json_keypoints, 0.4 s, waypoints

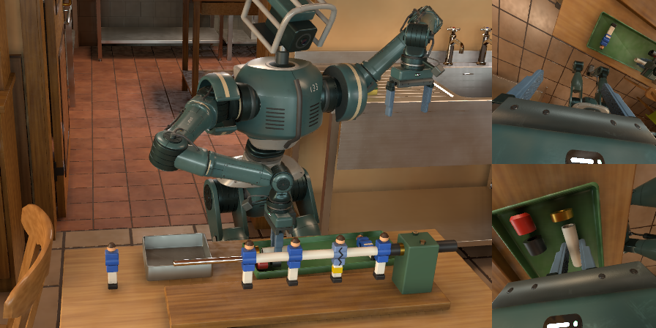R 375 -162 21, 0 1 -100, -99 16 0, 21. L 345 234 372, 0 0 -100, 0 -100 0, 110. Base. Camera 1870 -972 984, -83 39 -39, 41 91 5
{"right": {"points": [374.6, -162.6, 140.7, 395.3, -165.3, 20.8, 355.1, -158.6, 20.6]}, "left": {"points": [344.8, 233.9, 491.8, 345.1, 169.0, 371.8, 344.9, 299.0, 371.9]}, "base": [0.0, 0.0, 0.000]}

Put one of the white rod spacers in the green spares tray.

{"right": {"points": [375.0, -162.9, 140.5, 385.7, -163.9, 20.6, 365.6, -160.6, 20.5]}, "left": {"points": [344.9, 234.0, 491.7, 345.1, 169.0, 371.7, 344.9, 299.0, 371.7]}, "base": [-0.4, 0.3, 0.000]}
